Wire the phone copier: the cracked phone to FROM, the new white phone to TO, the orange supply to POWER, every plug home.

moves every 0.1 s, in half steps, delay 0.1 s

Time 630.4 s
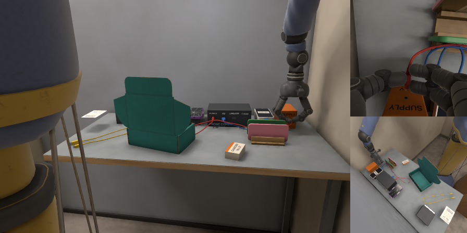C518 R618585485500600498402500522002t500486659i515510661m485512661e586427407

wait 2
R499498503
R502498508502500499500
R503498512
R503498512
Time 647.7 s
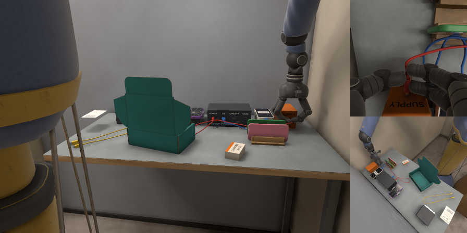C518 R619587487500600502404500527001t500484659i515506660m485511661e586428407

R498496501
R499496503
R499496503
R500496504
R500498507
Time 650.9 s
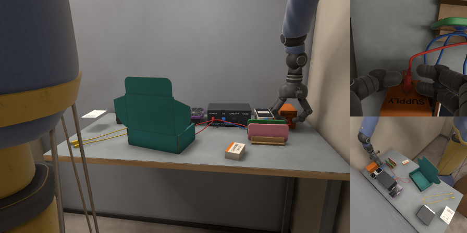C518 R620588489500600501402500521022t500478659i515521660m485523660e586429410

R499502494498494501500
hold
hold
Rt500504500i500496500m500496500
Rt500505500i500495500
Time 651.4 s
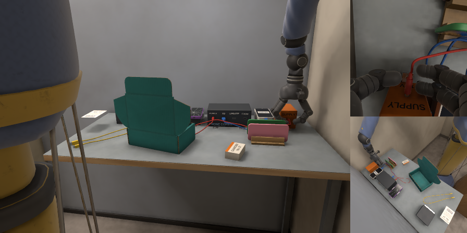C518 R620589488500600500401500517022t500477659i515521660m485522660e585429411

Ri500495500m500496500
Rt500504500i500495500m500496500
Rt500503500i500495500m500496500
Rt500503500i500495500m500496500
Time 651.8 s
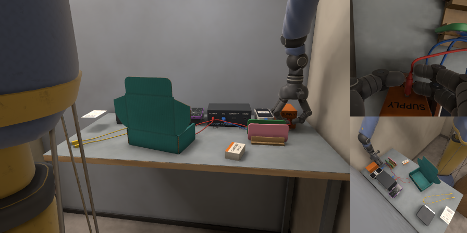C518 R620589488500600500401500517011t500483659i515515660m485517660e585429411

Rt500503500i500495500m500496501
Rt500499500i500495500m500495501
Ri500494499m500501500
Ri500494499
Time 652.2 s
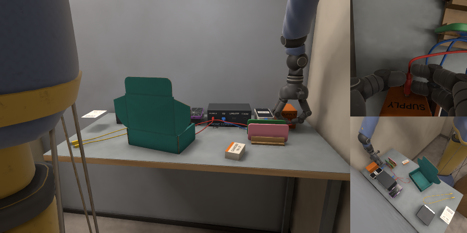C518 R620589488500600500401500517006t500484659i515512661m485514661e585429411

Ri500494499
Ri500494499
Rt500505497i500497497m500496498
Rt500512493i500492494m500490496
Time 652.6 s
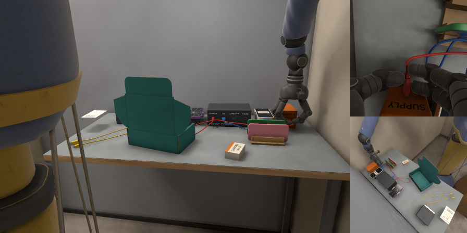C518 R620589488500600500401500517007t500482659i515507661m485515660e585429411

Rt500519489i500487491m500485493
Rt500519488i500485490m500486492
Rt500518489
Ri500485491m500486492
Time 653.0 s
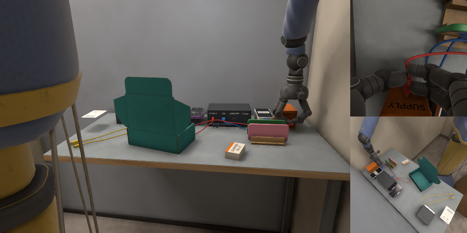C518 R620589488500600500401500517000t500486657i515506660m485512659e585429411

hold
hold
R498494501t500517489
R497492502
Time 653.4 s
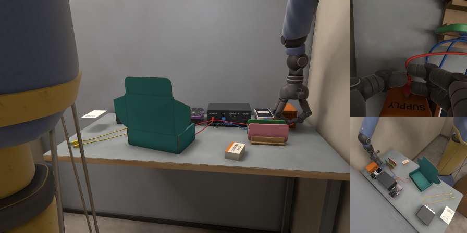C518 R620589488500600500401500517000t500486658i515506660m485512659e585429411

R497494507
R498494508
R497494511
R498496513
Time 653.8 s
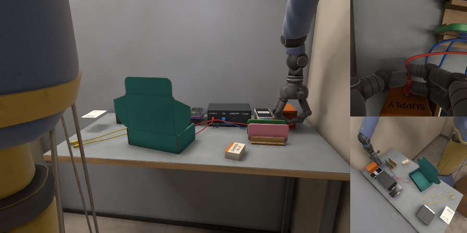C518 R620588488500600500402500517000t500486658i515506660m485512659e585429411

R499496514502498499500
R500494516
R500494519
R498496520
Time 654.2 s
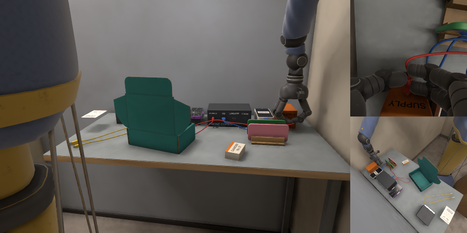C518 R620588489500600500401500517000t500486658i515506660m485512659e585429411

R498494520
hold
R498496513
hold
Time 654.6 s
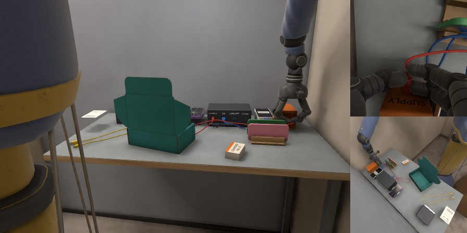C518 R620588490500600500401500517000t500487658i515506660m485512660e585430412

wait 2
R497496507
R496496500
R496496500
hold
